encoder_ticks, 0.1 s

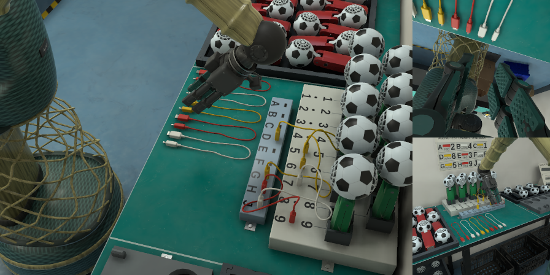R joints 139 -8 -16 89 14 -94 -7, 674 -259 162, -65 12 -75, -19 -98 0, 32. Torso joints 518. Camera 798 -1071 889, -9 68 -73, 100 8 -5
3630,1961,1866,3063,2211,973,1970,32,518

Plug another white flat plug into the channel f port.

3597,1963,1881,3075,2207,908,1975,32,518
